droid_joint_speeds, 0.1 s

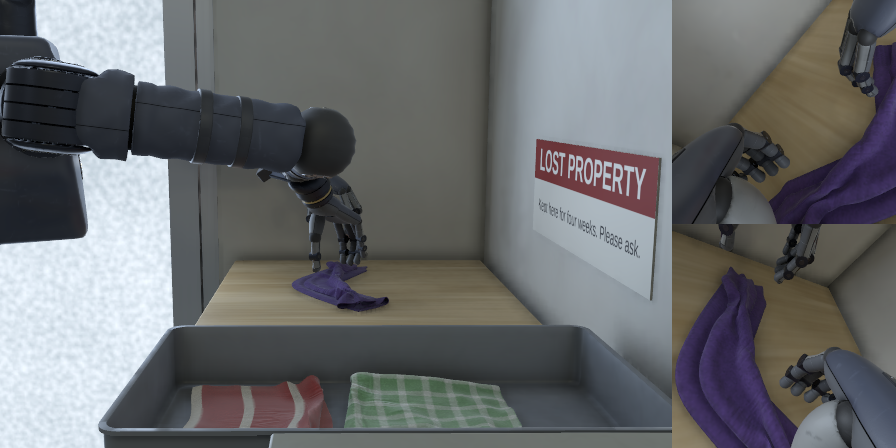R joints 82 14 -96 87 50 -61 61, 590 55 68, 0 0 -100, 92 38 0, 71, tips 15 4 124, 21 90 125, 4 90 125, -13 90 122, -28 91 109. L joints 80 41 -83 68 98 -54 -26, 677 222 103, 0 0 -100, -69 73 0, 60, tips 15 -9 124, 21 -84 125, 4 -84 125, -12 -84 122, -28 -86 110. Torso joints 654. Base. Camera -65 -1179 355, 47 87 -15, 88 -47 0

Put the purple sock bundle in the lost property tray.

[-0.02, -0.12, 0.03, -0.27, 0.34, 0.42, -0.81, 0.27, 0.000, 0.000, 0.000, 0.000, 0.000, 0.000, 0.000, 0.000, 0.000, 0.000, 0.000, 0.000, 0.000, 0.000, 0.000, 0.07, 0.08, 0.02, 0.12, -0.01, -0.08, 0.07, 0.37, 0.000, 0.000, 0.000, 0.000, 0.000, 0.000, 0.000, 0.000, 0.000, 0.000, 0.000, 0.000, 0.000, 0.000, 0.000, 0.001, 0.000, 0.000, 0.00]
